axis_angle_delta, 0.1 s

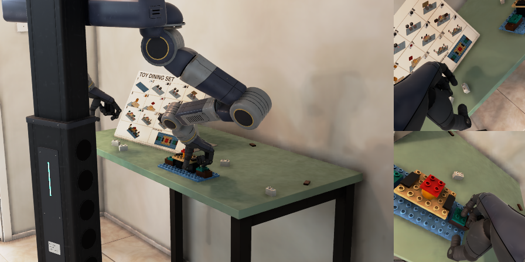R 320 -161 793, 3 10 -99, 95 -31 0, 25, tips 17 20 106, 16 75 110, 6 43 74, -10 40 66, -22 39 60. L 381 290 888, 0 0 -100, -82 58 0, 25, tips 16 -19 106, 16 -74 108, 7 -44 74, -10 -40 66, -21 -39 59. Base. Camera -1295 -1235 1413, 81 54 -24, 55 -83 -1

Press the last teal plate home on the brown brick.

right position: 0.0 0.0 0.0; rotation: 0.49 0.81 -0.32 0.2; gripper: 2.5; thumb: 0.0 0.0 0.0; index: 0.0 0.0 -0.2; middle: 0.0 0.0 -0.1; ring: 0.0 0.0 0.0; little: 0.0 0.0 0.0
left position: 0.0 0.0 0.0; gripper: 2.5; thumb: 0.0 0.0 0.0; index: 0.0 0.0 0.0; middle: 0.0 0.0 0.0; ring: 0.0 0.0 0.0; little: 0.0 0.0 0.0
base: 0.0 0.0 0.0
